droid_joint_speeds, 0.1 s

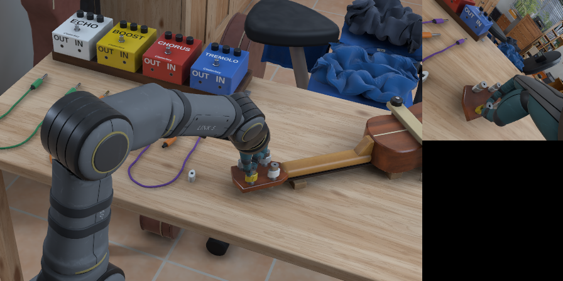R joints -7 0 -12 119 18 27 -28, 483 5 77, -1 -1 -100, 98 17 -1, 2, tips 13 30 104, 14 52 106, 6 38 53. Torso joints 403. Base. Camera -300 -484 878, 62 47 -63, 63 -77 5

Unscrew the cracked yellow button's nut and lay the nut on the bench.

[0.41, 0.56, -0.02, -0.64, 0.77, 1.37, -2.20, 1.00, 0.000, 0.000, 0.000, 0.000, 0.000, 0.000, 0.000, 0.000, 0.000, 0.000, 0.000, 0.000, 0.00]
